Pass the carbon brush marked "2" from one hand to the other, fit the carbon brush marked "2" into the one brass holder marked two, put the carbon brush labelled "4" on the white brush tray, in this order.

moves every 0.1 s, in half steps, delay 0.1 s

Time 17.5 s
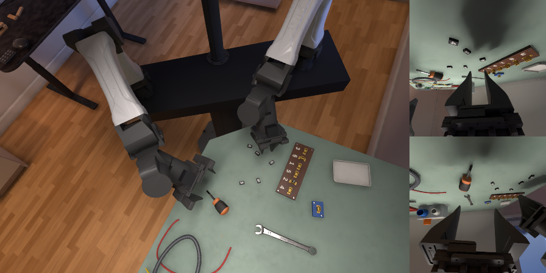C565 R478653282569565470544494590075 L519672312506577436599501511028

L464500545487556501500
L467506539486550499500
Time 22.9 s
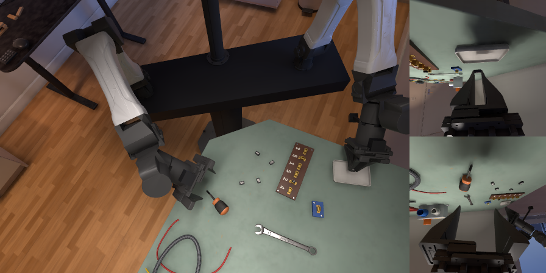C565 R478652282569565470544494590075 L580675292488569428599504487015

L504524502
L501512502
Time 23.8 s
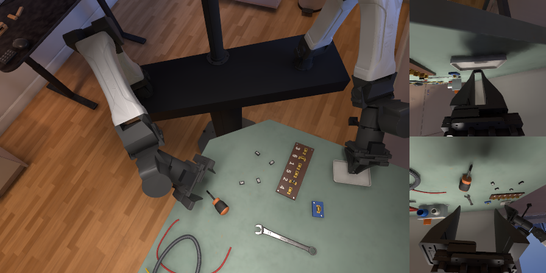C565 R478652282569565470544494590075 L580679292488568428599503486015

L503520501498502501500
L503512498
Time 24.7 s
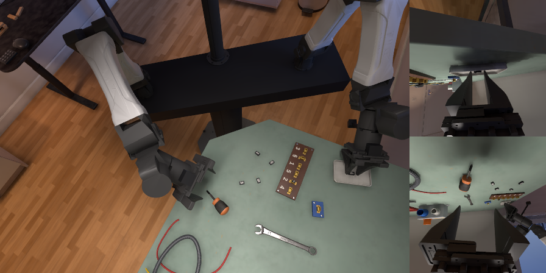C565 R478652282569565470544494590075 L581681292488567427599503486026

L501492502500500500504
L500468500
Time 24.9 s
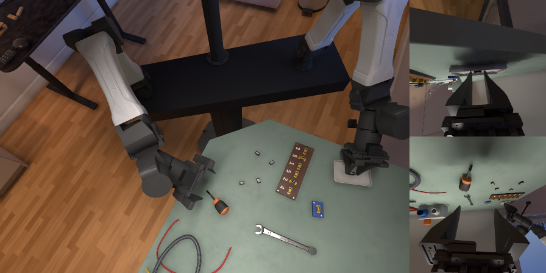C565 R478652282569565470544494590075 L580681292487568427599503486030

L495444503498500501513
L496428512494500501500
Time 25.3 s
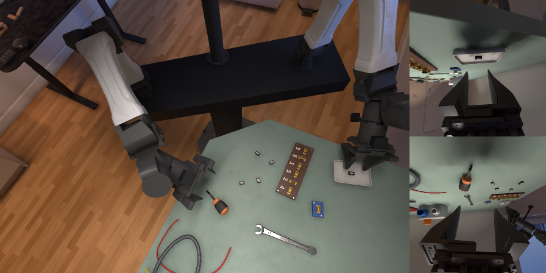C565 R478652282569565470544494590075 L580669294487565425599503485060

L492450545492498502511
L493462542492498502500
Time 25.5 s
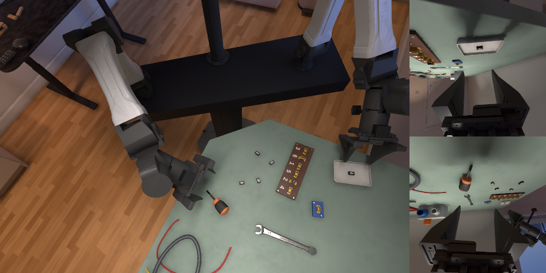C565 R478652282569565470544494590075 L579663299487562422599503486071

L494472536495500503504
L495480526497500502500
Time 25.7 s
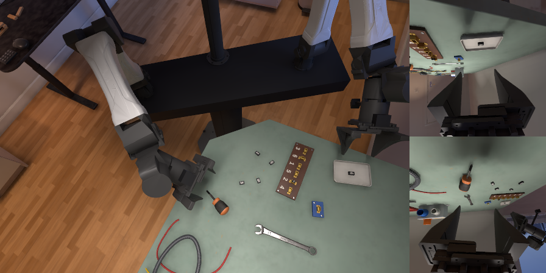C565 R478652282569565470544494590075 L578660302487560421599503486075

L499486517
hold
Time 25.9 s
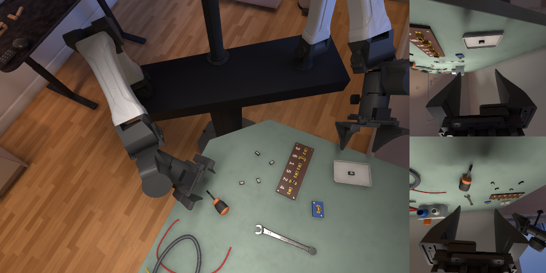C565 R478652282569565470544494590075 L578659303487560421599503486075

hold
hold
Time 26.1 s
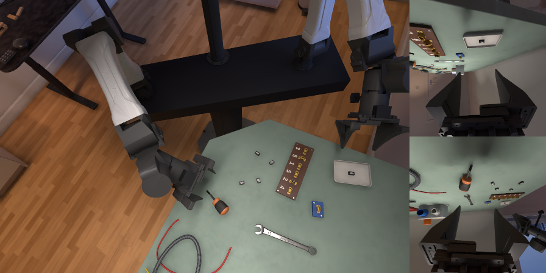C565 R478652282569565470544494590075 L578659303487560421599503486075

hold
hold
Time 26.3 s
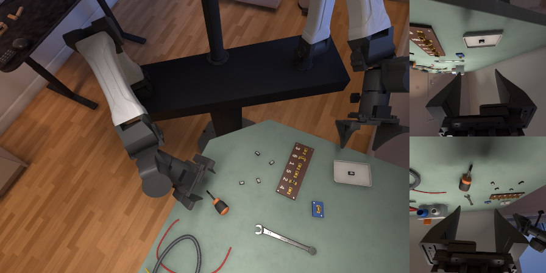C565 R478652282569565470544494590075 L578659303487560421599503486075

hold
hold
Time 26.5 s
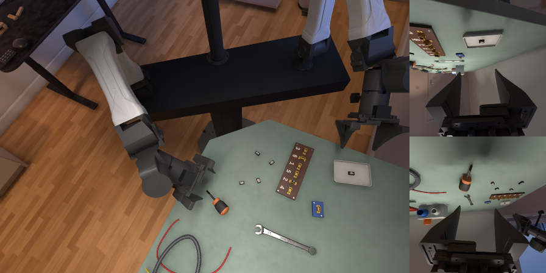C565 R478652282569565470544494590075 L578659303487560421599503486075

hold
hold
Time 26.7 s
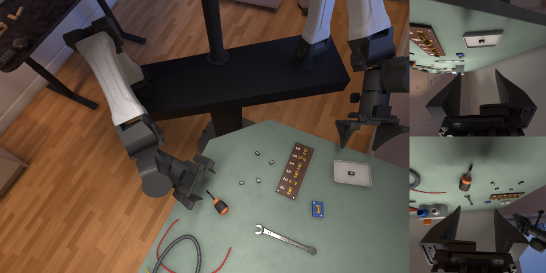C565 R478652282569565470544494590075 L578659303487560421599503486075

done
